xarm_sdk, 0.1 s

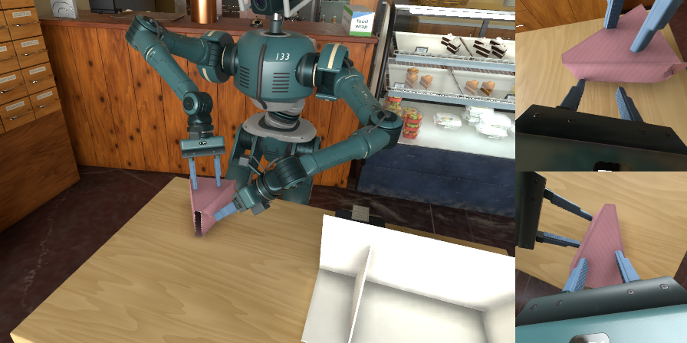R 525 5 97, 33 28 -90, 59 -80 -3, 51. L 563 80 51, 13 -72 -68, -94 12 -31, 56. Base. Camera 1206 406 602, -80 -31 -51, -38 93 4
right.set_servo_cartesian([525.3, 4.8, 96.7, -178.4, -25.6, 35.8])
right.set_gripper_position(391)
left.set_servo_cartesian([563.0, 80.5, 51.0, -155.8, -41.5, -114.1])
left.set_gripper_position(435)
base.move(0.0, 0.0, 0.0)

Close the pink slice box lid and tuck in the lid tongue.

right.set_servo_cartesian([524.1, 5.0, 92.7, -177.7, -25.2, 35.5])
right.set_gripper_position(389)
left.set_servo_cartesian([561.7, 74.1, 48.0, -151.8, -42.1, -111.6])
left.set_gripper_position(436)
base.move(0.0, 0.2, 0.0)
